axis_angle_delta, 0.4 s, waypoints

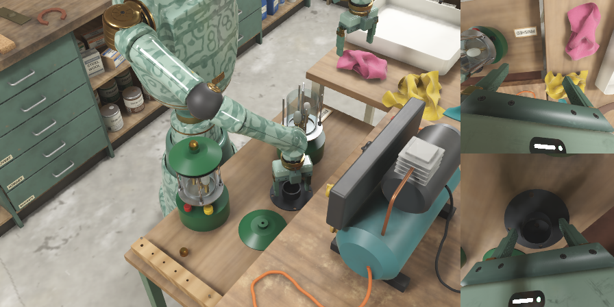R 509 -94 26, 0 1 -100, 65 76 1, 84. L 461 304 308, 0 0 -100, 33 94 0, 110. Base. Camera 1049 -919 1209, -48 50 -72, 77 64 -6

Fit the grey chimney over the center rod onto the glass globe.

right position: -0.1 -0.1 0.0; gripper: 3.8
left position: 0.0 0.0 0.0
base: 0.0 0.0 0.0
